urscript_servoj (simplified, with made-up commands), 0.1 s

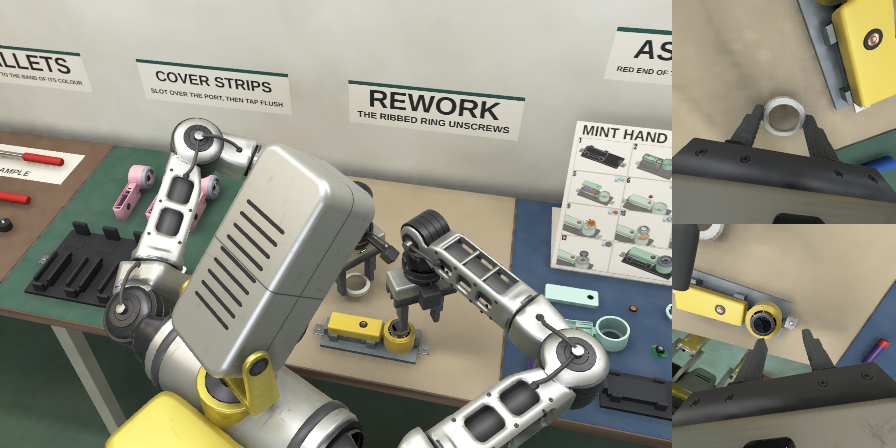R joints 96 24 -86 102 -83 95 -157, 405 -47 89, 0 0 -100, 83 -56 0, 50. L joints 118 27 -127 100 -67 66 133, 444 128 33, -1 0 -100, -96 28 1, 56. Torso joints 286. Base. Camera -225 -417 1004, 55 48 -69, 63 -78 -4
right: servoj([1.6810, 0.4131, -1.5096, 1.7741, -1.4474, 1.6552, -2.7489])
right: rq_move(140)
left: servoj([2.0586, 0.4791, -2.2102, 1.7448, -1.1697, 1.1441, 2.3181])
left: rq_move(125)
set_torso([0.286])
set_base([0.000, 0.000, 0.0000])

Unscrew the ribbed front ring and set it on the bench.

right: servoj([1.6749, 0.3304, -1.5090, 1.7637, -1.4525, 1.6473, -2.7559])
left: servoj([2.0191, 0.4701, -2.2234, 1.7436, -1.2073, 1.1068, 2.3370])
left: rq_move(143)
set_base([0.000, 0.000, 0.0002])
